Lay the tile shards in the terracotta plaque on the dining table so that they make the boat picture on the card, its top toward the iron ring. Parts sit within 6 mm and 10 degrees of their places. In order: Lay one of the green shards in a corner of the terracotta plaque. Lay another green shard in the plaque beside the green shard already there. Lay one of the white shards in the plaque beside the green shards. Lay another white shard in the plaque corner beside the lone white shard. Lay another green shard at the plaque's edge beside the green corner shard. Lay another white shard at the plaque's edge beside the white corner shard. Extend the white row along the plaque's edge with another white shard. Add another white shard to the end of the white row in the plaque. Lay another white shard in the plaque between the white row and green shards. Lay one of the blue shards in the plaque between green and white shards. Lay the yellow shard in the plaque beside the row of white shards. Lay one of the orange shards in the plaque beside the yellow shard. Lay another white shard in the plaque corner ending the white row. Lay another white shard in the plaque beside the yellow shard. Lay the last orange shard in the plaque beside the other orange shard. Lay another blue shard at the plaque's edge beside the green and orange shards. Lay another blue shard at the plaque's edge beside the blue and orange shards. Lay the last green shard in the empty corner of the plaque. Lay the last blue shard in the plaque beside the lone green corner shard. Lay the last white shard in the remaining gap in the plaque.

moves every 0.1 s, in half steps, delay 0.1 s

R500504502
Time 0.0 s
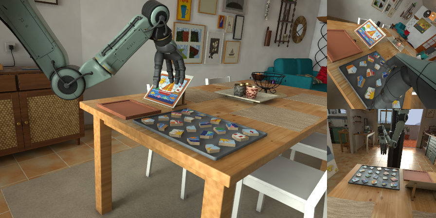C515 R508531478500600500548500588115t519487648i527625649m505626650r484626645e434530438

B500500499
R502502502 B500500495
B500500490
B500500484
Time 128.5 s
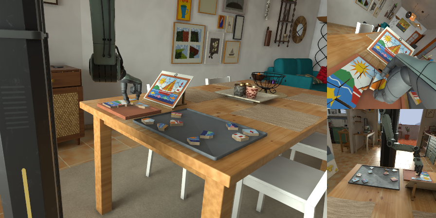C515 R464572569512599512569483570027t520524649i519586650m508554575r487552567e459518455

R502504502500498500500
hold
hold
R502508500
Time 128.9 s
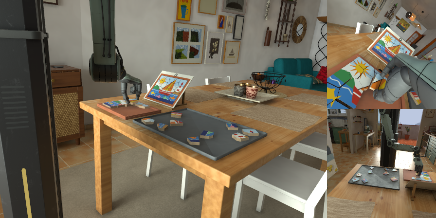C515 R464573570512599512568483571027t520524649i519586650m508554575r487552567e459518455

R502512498500502502500
R502516498
R502518500
R502518502
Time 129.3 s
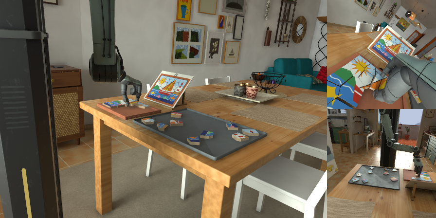C515 R464575569511599512569483570027t520524649i519586650m508554575r487552567e459518454

R502516502
R503510504
R503504506
hold
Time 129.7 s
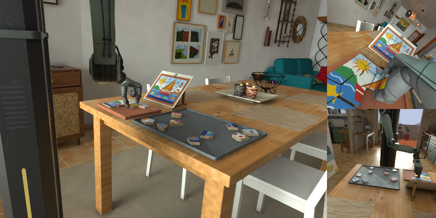C515 R464577570511599512569483570027t520524649i519586650m508554575r487552567e459518455

R502504502
hold
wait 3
R502502500
R502500500
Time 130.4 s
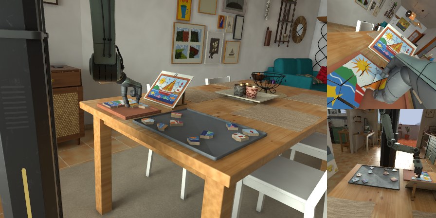C515 R464577570511599512569483570027t520524649i519586650m508554575r487552567e459518455

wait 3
Rt500506499i501494499
Rt499500500i500499500
Rt500499500i500501500
hold
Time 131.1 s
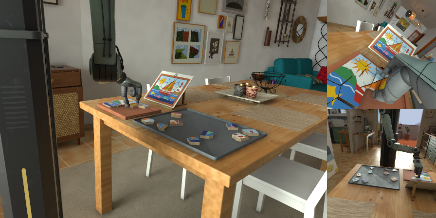C515 R464577570511599512569483570028t519523649i519587650m508554575r487552567e459518455

Rt501500500i500501500
Rt500499500i500501500
Rt500498500i500503500m500499505r500498504
Ri500503500m500499507r500497507
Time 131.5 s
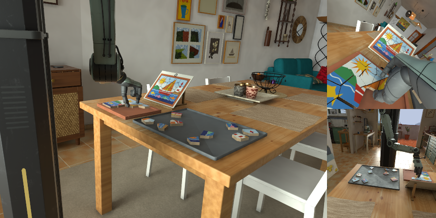C515 R464577570511599512569483570030t520522649i519588650m508554575r487552567e459518455

Rm500501508r500497508
Rm500500507r500498508
R502500500t500497500i500503500m500500507
R502492500t500494500i500506500m500499505
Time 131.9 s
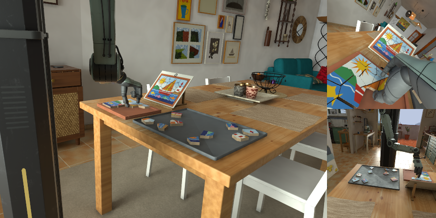C515 R464577570511599512569483570032t519521649i519591650m508553585r487548577e459518455

R513484496498506500500r500500502
R531476491498512500500m500500501
R552474481496522503500m500500501
R572478472497530505500
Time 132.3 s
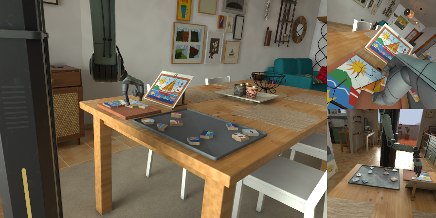C515 R469572568512599511574484566040t519515649i519597650m508553589r487548580e460518455

R588484465497538507500
R601490459495544507500
R609496458495546507500
R611502457495548507500
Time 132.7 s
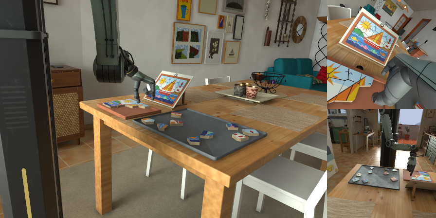C515 R485569560509599506589489545040t519515649i519597650m508553590r487548580e464519454

R610506456495548507500
R610512456497546507500
R603518459497544507500
R588522465499538504500
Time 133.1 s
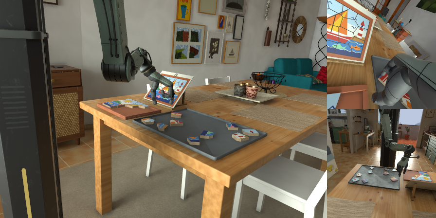C515 R509569550504600501599496511040t519515649i519597650m508553590r487548580e470518457

R565520475498528502500
R542516483498516502500
R523510492500510500500
R510506498
